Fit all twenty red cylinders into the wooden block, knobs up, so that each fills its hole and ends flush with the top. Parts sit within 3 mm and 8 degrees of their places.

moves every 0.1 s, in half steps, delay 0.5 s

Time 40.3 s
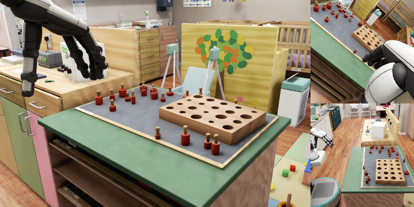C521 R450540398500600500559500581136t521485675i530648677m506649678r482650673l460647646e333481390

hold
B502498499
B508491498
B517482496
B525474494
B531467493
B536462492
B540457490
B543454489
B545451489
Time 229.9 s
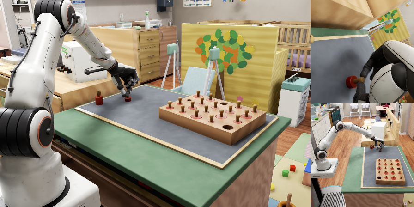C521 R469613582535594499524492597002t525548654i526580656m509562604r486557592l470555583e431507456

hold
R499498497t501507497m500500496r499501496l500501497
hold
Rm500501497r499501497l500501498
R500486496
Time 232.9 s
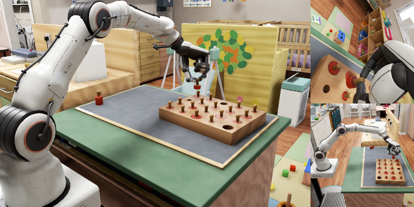C521 R556586540522594473587494549002t525549654i526580656m509564589r486561579l469560572e459511450

R511530493
hold
R498500499
hold
hold
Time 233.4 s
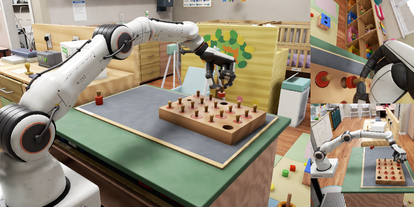C521 R579593529515594469595494529002t525549654i526580656m509564589r486561579l469560572e473527454

hold
hold
R497498501
hold
hold
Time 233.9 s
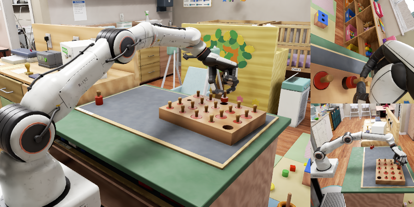C521 R581597528516593468596493528002t525549654i526580656m509564589r486561579l469560572e474529455

hold
R499504497
R500508496
R500510496
R499508497
R498510499
R497512498
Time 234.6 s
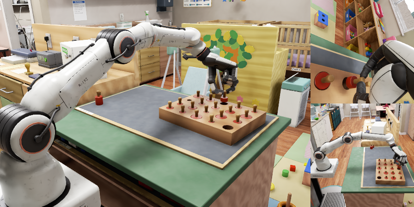C521 R581597528516593468596493528002t525549654i526580656m509564589r486561579l469560572e474530455

R497514498
R499516497
R501514498
R499508497
R498502499
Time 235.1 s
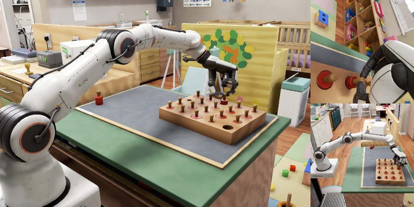C521 R581601528516593468596493528002t525549654i526580656m509564589r486561579l469560572e474530455

hold
hold
hold
R499498497t500506498i501495498
R499500497t500502499i500498499
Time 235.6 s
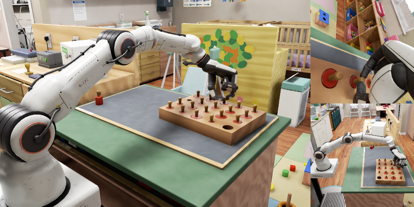C521 R581605528516593468596493528002t525549654i526580656m509564589r486561579l469560572e474530455

Rt500499500i500501500
Rt501498500i500501500
Rt501498500i500502500
R499496497t501498500i500502500
R497478498t500494500i499508499m500499503r500499502l500499502
R488458500500498500500t499491500i498511499m500499508r500500505
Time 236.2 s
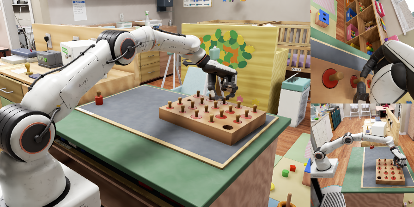C521 R581605528516593468596493528003t524548654i526580657m509564589r486561579l469560572e474531455

R456456510500494500500t499494500i498510500m500497510r500499506l501497507
R423470520500490500500t499498500m500499510r500495506l501498504
R403482526500486500500t500501500m500500508r500496506l501498507
R398488528500484500500m500501506r499500505l501499506
R396494527500484500500r500501505l501499506
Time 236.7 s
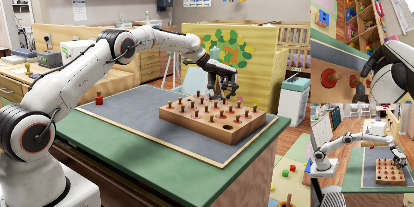C521 R580602528516593468596493528011t525543654i525586656m509563590r486561581l469559573e474530455

R396496527500486500500r500500503l500500503
R396498527501486503500r500499502l500500501
R398498528501484503500r500500501
R398498528499484502500r500500501
R395498528499484502500
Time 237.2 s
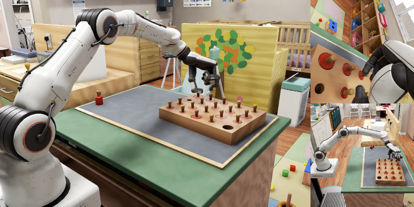C521 R558596535520593471592492539017t524539654i524594656m509562604r486558590l470556583e462515452

R395500528501486503500
R396498527501486503500
R396498527501484503500
R398498528501484503500
R399500526499486502500
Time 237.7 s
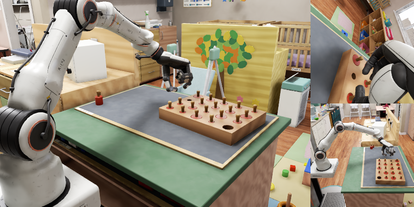C521 R530596543525593474585492553017t524540654i524594656m509562605r486557593l469555584e449504448

R398498528499486502500
R398498528501484503500
R399498526501484503500
R399498526502484501500
R398496528502484501500
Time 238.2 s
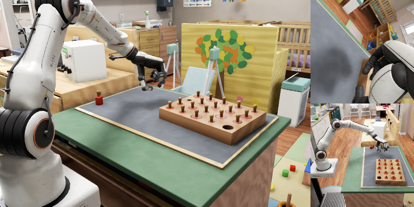C521 R501596552528593478576492564017t524540654i524594656m509562605r486557593l469555584e438500447

R398498528501484503500
R399498526499486502500
R399500526499486502500
R398500528502484501500
R401504525502484501500
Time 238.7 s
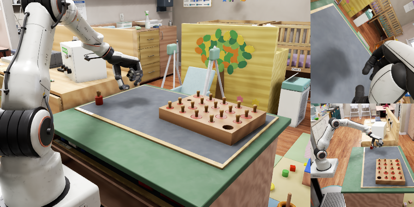C521 R473596560531593483566492575017t524540654i524594656m509562605r486557594l469555584e428498447

R411506525502486501500
R436514516501490503500
R459516509501494503500
R482510503
hold
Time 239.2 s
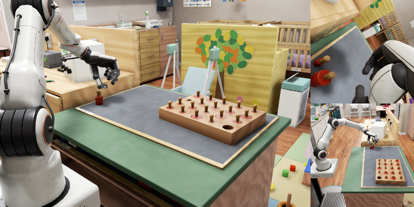C521 R445596569534593488554492584017t524540654i524594656m509562605r486557594l469555584e419500449

hold
hold
hold
hold
R502496497
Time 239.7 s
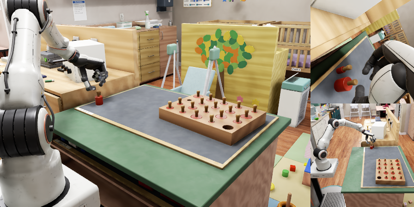C521 R432600573534593490549492587017t524540654i524594656m509562605r486557594l469555584e414503452

hold
R502498497
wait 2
R502508497t500502500i500497500
R502520497t500505500i500495500
R502528497
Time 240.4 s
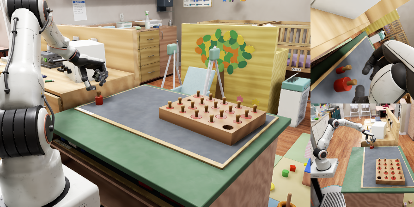C521 R432600572533594490549492587017t524540654i524594656m509562605r486557594l469555584e414503452

R502524497i501495500
R501516498i501495500
R501510498t500501500i501495500
Rt500502500i500495500
R499500497t500503500i500495500
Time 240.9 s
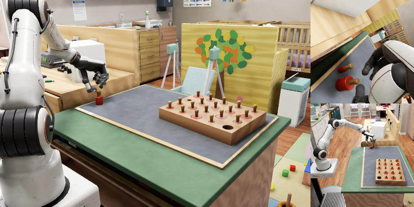C521 R433603572533594490549492587013t524543654i524591657m509562605r486557594l469555584e414503452

Rt500504500i500495500
Rt500504500i501495500
Rt500499500i500499500
Rt501502499i501497498m500500499r500500499l501500499
R502490497t501505497i501495496m500500496r500500496l501501496
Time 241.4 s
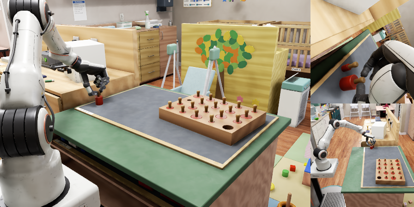C521 R433607572533594490549492587006t524546655i525584657m509562605r486557594l469555584e414505454

R502482497t501507497i501493496m500500495
R499472497m500500495r500500496l501501496
R499470497t501507498i501493498m500500495r500500496l501501497
R499476497500498500500m500500496r500500496l501501497
Rm500500496r500501496l500501497
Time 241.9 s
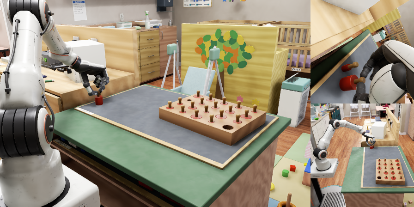C521 R433607572533594490549492587003t524547655i526581657m509562604r486557593l470556584e414505454

Rm500500496r500501496l500501497
hold
R501494498m500500496r499501496l500501497
R502478497
R507456493500502500500m500501497r499501497l500501497
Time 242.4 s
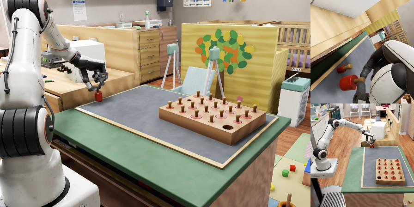C521 R433601572533594490548492587001t525548654i526580657m509562596r486557586l470557578e414503452

R521432482500504500500m500502498r500502498
R535420470500508500500
R557426455500512500500
R571444443500514500500
R582466438500516500500
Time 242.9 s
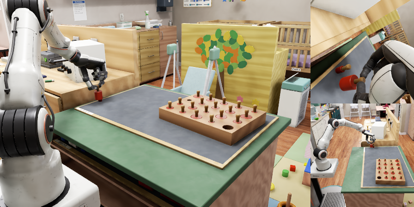C521 R433598572534594490548492587001t525548654i526580657m509562591r486559581l469559573e414502451

R586480434498518499500
R590492432498518499500
R590496432498518499500
R588498432498518499500
R586498434498518499500
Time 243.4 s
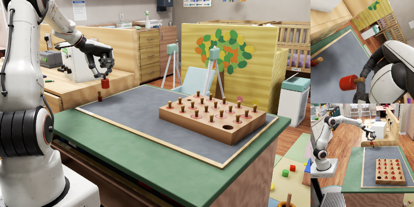C521 R447581562532594488556491582002t525548654i526580657m509564589r486560579l469559572e419494441

R588498432498518499500
R589500433498518499500
R588500432498518499500
R588500432498518499500
R590496432499518497500
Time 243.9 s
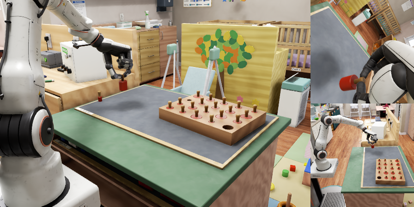C521 R471580543529594482569492572002t525548654i526580657m509564589r486560579l469559572e425488430

R590498432499518497500
R588498432498516499500
R588498432498518499500
R589498433499518497500
R588498432499516497500
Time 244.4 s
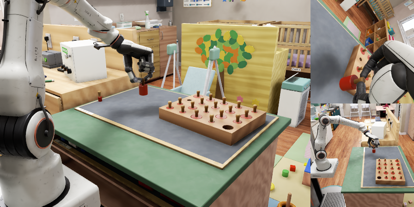C521 R494580525526594477580493560002t525548654i526580657m509564589r486560579l469559572e430485422

R588498432498518499500
R588498432499518497500
R589498433499518497500
R589498433499516497500
R589500433499516497500
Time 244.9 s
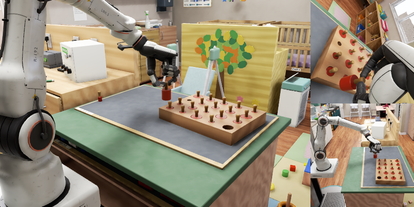C521 R519580507522594473589493546002t525548654i526580657m509564589r486560579l469559572e434484417

R588502432499518497500
R586504434499518497500
R585512436498516499500
R579526441499516497500
R570538449499514497500
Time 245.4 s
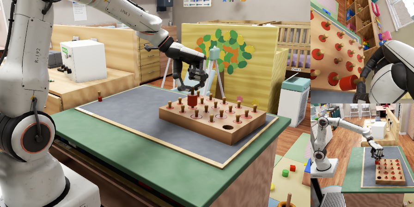C521 R543580488517594470595493531002t525548654i526580657m509564589r486560579l469559572e440485416

R545542467499508497500
R521536485
R506522494
R501508498499500497500
hold
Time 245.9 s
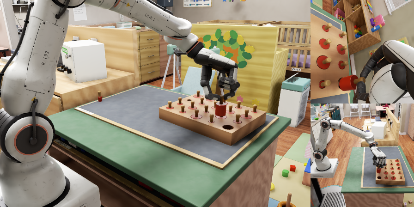C521 R565585471511594467599493515002t525548654i526580657m509564589r486560579l469559572e451488418

hold
hold
hold
R497498501
hold
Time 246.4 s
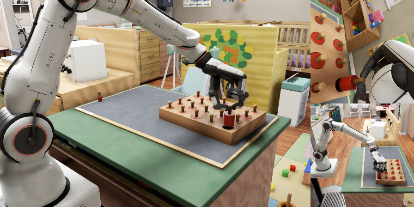C521 R570591468511594467599492512002t525548654i526580657m509564589r486560579l469559572e456491420

hold
R498498499
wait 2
R497504498
R498510496502500501500
R499510497
R499508497
R498510499
